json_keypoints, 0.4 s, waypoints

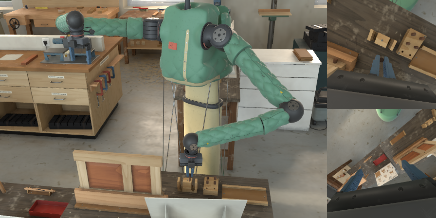R 641 -297 675, 0 0 -100, 0 100 0, 110. L 563 313 141, -7 -10 -99, -58 82 -4, 11. Base. Camera 1814 1066 1231, -73 -53 -44, -57 82 -4
{"right": {"points": [640.9, -296.8, 795.3, 640.6, -362.0, 675.4, 640.6, -232.0, 675.2]}, "left": {"points": [571.7, 325.1, 259.6, 554.1, 325.5, 139.9, 572.3, 299.9, 141.2]}, "base": [0.0, 0.0, 0.000]}

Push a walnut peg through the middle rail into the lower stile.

{"right": {"points": [640.7, -297.8, 795.1, 640.5, -363.0, 675.2, 640.5, -233.0, 675.0]}, "left": {"points": [596.4, 195.0, 242.8, 629.8, 219.2, 129.6, 640.0, 201.6, 130.7]}}
